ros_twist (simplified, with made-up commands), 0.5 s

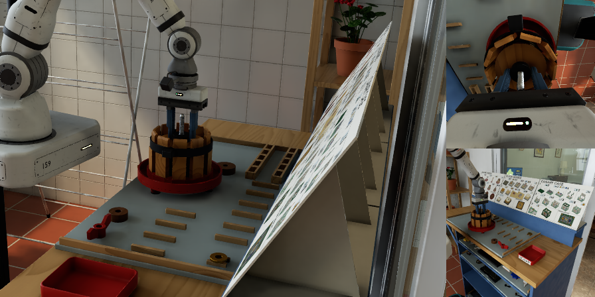R 448 129 147, 1 0 -100, -99 -15 -1, 43. Base. Camera 1110 -1098 604, -39 86 -33, 90 43 6

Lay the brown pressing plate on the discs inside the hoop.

twist: {linear: {x: 0.001, y: 0.000, z: -0.014}, angular: {x: 0.00, y: 0.00, z: 0.00}}
gripper: {position: 0.056}
cmd_vel: {linear: {x: 0.000, y: 0.000}, angular: {z: 0.000}}
